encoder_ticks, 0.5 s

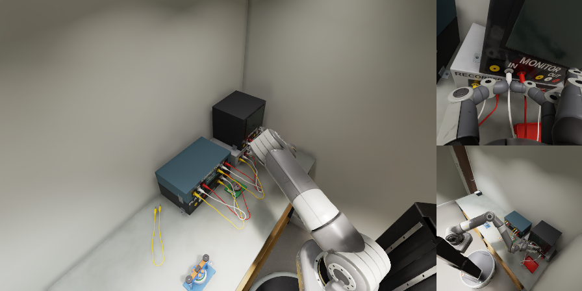R joints 48 70 -45 95 122 75 -82, 318 -739 136, 61 -65 -45, -55 -76 35, 1, tips 0 -13 156, 30 115 165, 0 11 159, -30 109 169. Torso joints 822. Base. Camera 379 271 1017, 10 -74 -67, -99 -13 -1
2594,2840,1534,3125,3441,2899,1120,1,0,-13,156,30,115,165,0,11,159,-30,109,169,822,0,0,2048

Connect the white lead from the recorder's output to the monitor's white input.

2594,2842,1538,3118,3442,2903,1118,0,0,-2,150,30,108,170,0,-12,146,-30,107,170,822,0,0,2049
